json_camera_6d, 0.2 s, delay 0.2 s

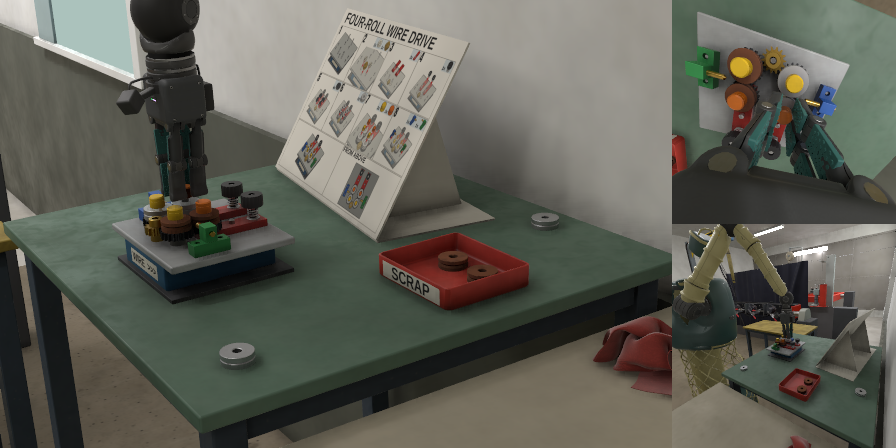R -204 -56 1398, 5 94 34, -52 -26 81, 16. Base. Camera 1379, -5 -94 -34
{"arm": {"position": [-0.204, -0.056, 1.398], "rotation": [-0.853, 0.217, -0.475, -0.520, -0.263, 0.813], "gripper": 0.016}, "base": [0.000, 0.000, 0.000]}

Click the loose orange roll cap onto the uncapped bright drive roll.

{"arm": {"position": [-0.204, -0.046, 1.402], "rotation": [-0.853, 0.219, -0.475, -0.520, -0.263, 0.813], "gripper": 0.013}, "base": [0.000, 0.000, 0.000]}
